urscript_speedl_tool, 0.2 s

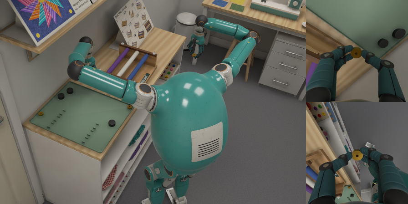R 359 1194 1665, 0 100 0, 77 0 -63, 18, tips 0 -19 145, 12 15 146, -12 17 147. L -279 1276 1487, 0 100 0, -98 0 -18, 17, tips 0 18 145, 12 -17 147, -12 -16 146. Base. Camera 1403, 6 70 71, 100 -8 0

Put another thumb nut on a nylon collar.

speedl(in_tool([-0.032, -0.098, 0.010, 0.01, -0.01, -1.32]), a=5) # right
rq_move(249) # right
set_thumb([0.000, 0.000, 0.000]) # right
set_index([0.000, 0.000, 0.000]) # right
set_middle([0.000, 0.000, 0.000]) # right
speedl(in_tool([-0.073, -0.105, -0.101, 0.00, 0.00, -1.37]), a=5) # left
rq_move(250) # left
set_thumb([0.000, 0.000, 0.000]) # left
set_index([0.000, 0.000, 0.000]) # left
set_middle([0.000, 0.000, 0.000]) # left
set_base([0.000, 0.000, 0.00])
